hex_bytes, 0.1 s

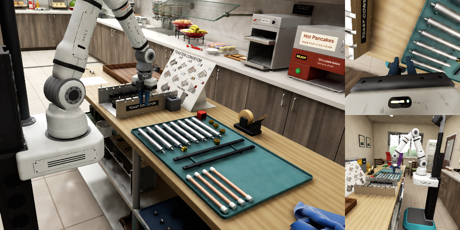R -105 500 1302, -1 100 0, 86 1 -52, 20. Base. Camera 635, 2 39 92, 100 -6 0

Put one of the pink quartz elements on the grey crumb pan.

7C5925828805801932D21800800800
